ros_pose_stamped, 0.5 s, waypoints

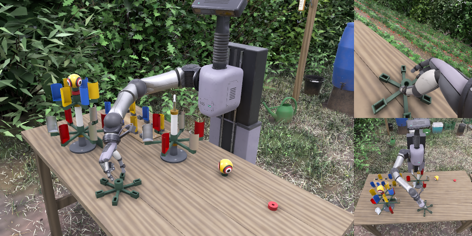R 632 52 70, -14 49 -86, 96 26 0, 29, tips 13 10 105, 13 68 105, 5 36 62, -8 34 56. Base. Camera 1062 841 686, -61 -68 -41, -75 66 2
pose: {position: {x: 0.6321, y: 0.0517, z: 0.0703}, orientation: {x: -0.585, y: -0.766, z: -0.160, w: 0.213}}
gripper: {position: 0.0291}
thumb: {thumb_x: 0.0129, thumb_y: 0.0105, thumb_z: 0.1045}
index: {index_x: 0.0128, index_y: 0.0680, index_z: 0.1055}
middle: {middle_x: 0.0054, middle_y: 0.0364, middle_z: 0.0625}
ring: {ring_x: -0.0083, ring_y: 0.0338, ring_z: 0.0555}
base: {forward: 0.0000, left: 0.0000, turn_left: 0.000}

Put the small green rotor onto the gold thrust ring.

pose: {position: {x: 0.6321, y: 0.0503, z: 0.0353}, orientation: {x: -0.587, y: -0.764, z: -0.165, w: 0.211}}
gripper: {position: 0.0215}
thumb: {thumb_x: 0.0129, thumb_y: 0.0155, thumb_z: 0.1045}
index: {index_x: 0.0128, index_y: 0.0630, index_z: 0.1055}
middle: {middle_x: 0.0054, middle_y: 0.0364, middle_z: 0.0626}
ring: {ring_x: -0.0082, ring_y: 0.0338, ring_z: 0.0548}
base: {forward: -0.0002, left: -0.0001, turn_left: 0.000}
